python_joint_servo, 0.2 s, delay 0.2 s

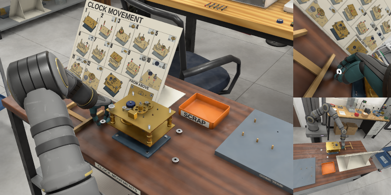R joints -69 41 -21 92 -33 36 88, 435 357 15, 0 -1 -100, 99 -14 0, 15, tips 14 25 105, 20 54 106, 5 52 105. Torso joints 530. Base. Camera -143 -296 702, 63 52 -57, 63 -78 -1
arm.servo_j([-1.207, 0.721, -0.366, 1.598, -0.583, 0.633, 1.540])
arm.gripper.move(0.015)
arm.move_thumb(0.014, 0.025, 0.105)
arm.move_index(0.020, 0.054, 0.106)
arm.move_middle(0.005, 0.052, 0.105)
torso.move(0.530)
base.move(0.000, 0.000, 0.000)

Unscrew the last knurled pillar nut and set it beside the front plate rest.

arm.servo_j([-1.220, 0.684, -0.378, 1.422, -0.482, 0.976, 1.598])
arm.gripper.move(0.023)
arm.move_thumb(0.013, 0.021, 0.105)
arm.move_index(0.020, 0.058, 0.106)
arm.move_middle(0.005, 0.058, 0.105)
